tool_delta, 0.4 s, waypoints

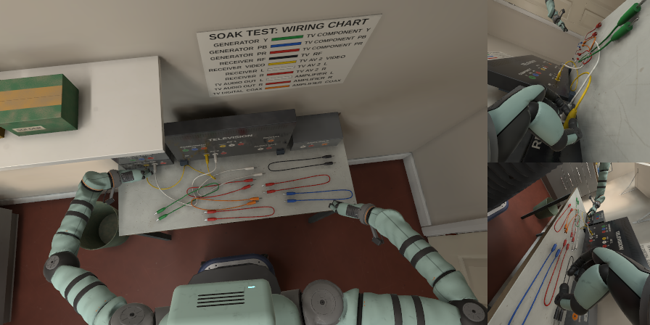R 334 1093 166, 8 91 40, -98 0 18, 8, tips 14 25 91, 15 54 92, 5 37 62. L -363 1192 303, 31 86 41, -92 38 -9, 2, tips 16 -28 91, 15 -48 91, 6 -37 53. Base. Camera 1218, 0 96 28, 100 0 0

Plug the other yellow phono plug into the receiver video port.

R500500500501500501499t500500500i500500500m501500500 L495500502499500500498t500495498i501504498m500500500 B500500500
